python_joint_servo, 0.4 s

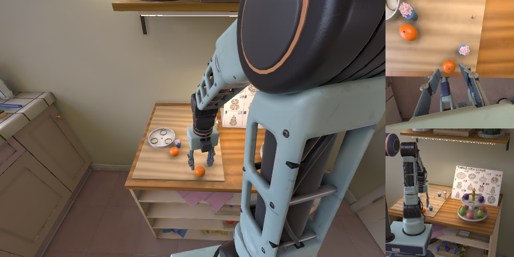R joints -15 9 -10 129 2 42 -2, 377 30 86, 1 0 -100, 9 -100 0, 58. Torso joints 327. Base. Camera 2 122 620, 73 -11 -67, -15 -99 0
arm.servo_j([-0.255, 0.151, -0.177, 2.260, 0.037, 0.729, -0.036])
arm.gripper.move(0.058)
torso.move(0.327)
base.move(0.000, 0.000, 0.000)

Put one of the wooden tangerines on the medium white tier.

arm.servo_j([-0.249, 0.214, -0.168, 2.293, 0.058, 0.633, -0.050])
